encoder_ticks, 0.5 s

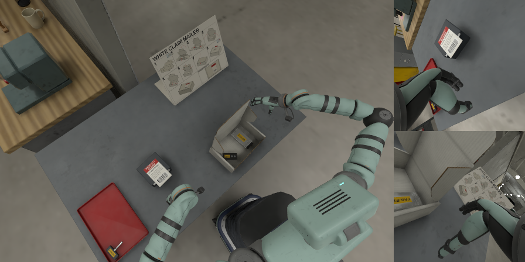R joints 74 88 -64 111 95 -42 26, 561 -261 928, 14 9 -99, 83 53 16, 81, tips 13 -11 103, 18 89 104, 4 90 105. L joints 77 93 -58 133 128 -122 118, 377 322 932, -50 10 -86, -82 -39 42, 36, tips 13 -15 104, 17 -64 105, 4 -63 105. Torso joints 175. Base. Camera 316 273 1887, 30 -20 -93, -53 -85 0
2892,3047,1326,3314,3126,1567,2339,81,13,-11,103,18,89,104,4,90,105,2929,3103,1389,3560,3502,657,3385,36,13,-15,104,17,-64,105,4,-63,105,175,0,0,2048

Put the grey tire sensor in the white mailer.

2892,3046,1325,3313,3125,1566,2340,81,13,-11,103,18,89,104,3,90,105,2838,3225,1395,3485,3373,794,3370,36,12,-15,104,17,-64,105,4,-63,105,175,0,0,2048
